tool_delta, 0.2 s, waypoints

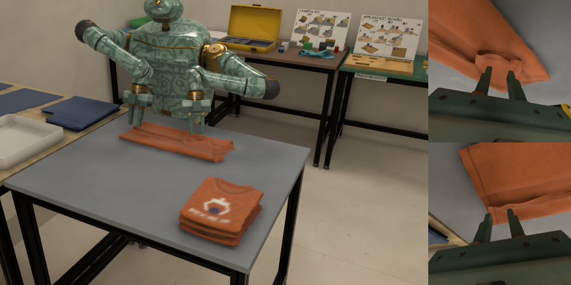R -301 634 1400, -13 95 -28, 91 0 -42, 31. L -49 633 1329, 6 92 -39, 99 -1 11, 31. Base. Camera 686, 1 45 89, 100 -3 0

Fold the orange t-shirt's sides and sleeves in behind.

R510509481500507500500 L467517504505517523500 B500500499
